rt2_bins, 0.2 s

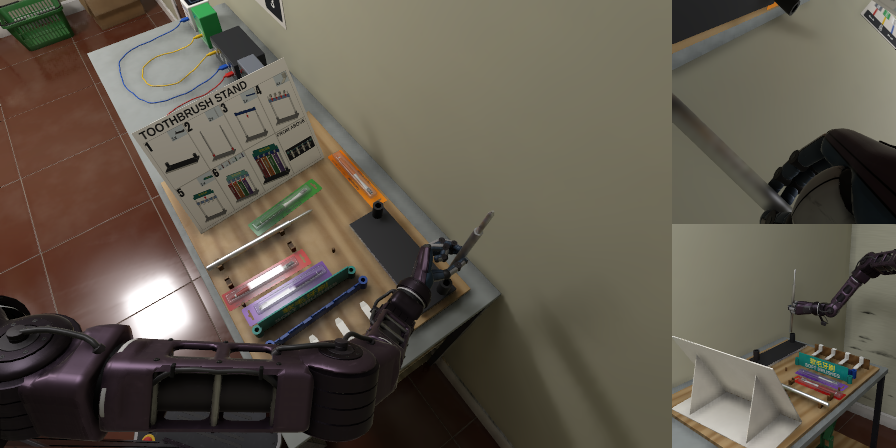R 474 -608 212, 52 -85 -2, 85 52 0, 11, tips 13 27 104, 20 51 106, 5 50 104, -9 36 47, -18 35 43. Base. Camera 96 -491 893, 49 17 -86, 28 -96 -4

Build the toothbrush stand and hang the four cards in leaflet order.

0 128 128 127 127 130 129 255 128 128 128 128 128 128 128 128 128 128 128 128 128 128 128 128 128 128
